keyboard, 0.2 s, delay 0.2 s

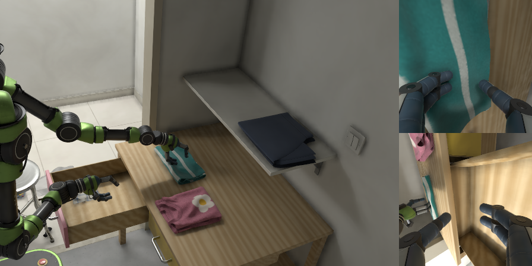R -254 1336 1391, 70 57 42, -49 82 -29, 47, tips 0 -33 146, 12 32 147, -12 32 147. L 41 1315 1626, 49 86 14, 84 -51 20, 43, tips 0 31 145, 12 -29 146, -12 -30 146. Base. Camera 2104, 6 58 81, 99 -10 0

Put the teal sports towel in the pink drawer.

L> a1 index 0 -2 1 middle 0 -1 0
